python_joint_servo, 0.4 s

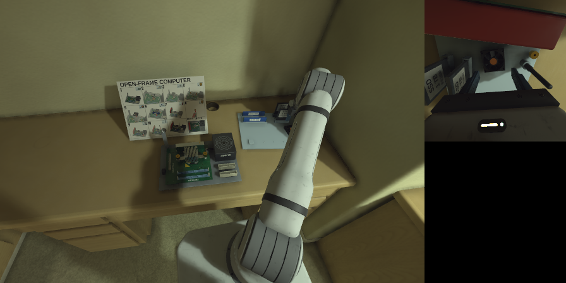R joints 36 62 64 0 55 52, 617 -409 67, -1 0 -100, -100 -3 1, 72. Torso joints 514. Camera -1 136 778, 63 -12 -77, -19 -98 0
arm.servo_j([0.632, 1.080, 1.115, -0.007, 0.956, 0.909])
arm.gripper.move(0.072)
torso.move(0.514)

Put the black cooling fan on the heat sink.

arm.servo_j([0.644, 1.135, 1.052, -0.010, 0.960, 0.875])
